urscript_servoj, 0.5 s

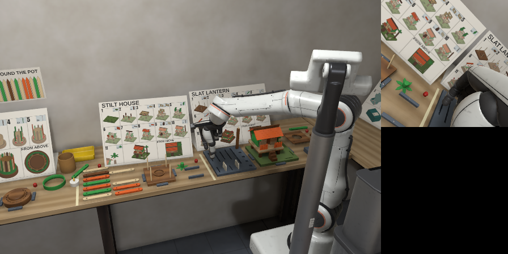R joints -35 -5 115 -49 54 38, 527 233 113, 0 -10 -100, 100 0 0, 35, tips 21 27 177, 21 105 178, 9 62 105, -14 57 94, -30 55 84. Torso joints 312. Base. Camera -626 653 871, 85 -25 -46, -28 -96 -1
servoj([-0.6148, -0.0846, 2.0026, -0.8523, 0.9425, 0.6672])
rq_move(189)
set_thumb([0.021, 0.027, 0.177])
set_index([0.021, 0.105, 0.178])
set_middle([0.009, 0.062, 0.105])
set_ring([-0.014, 0.057, 0.094])
set_little([-0.030, 0.055, 0.084])
set_torso([0.312])
set_base([0.000, 0.000, 0.0000])

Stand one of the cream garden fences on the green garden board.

servoj([-0.6158, -0.0836, 2.0021, -0.8522, 0.9424, 0.6682])
rq_move(190)
set_thumb([0.021, 0.026, 0.177])
set_middle([0.008, 0.062, 0.105])
set_ring([-0.014, 0.057, 0.093])
set_base([-0.015, -0.111, 0.0000])
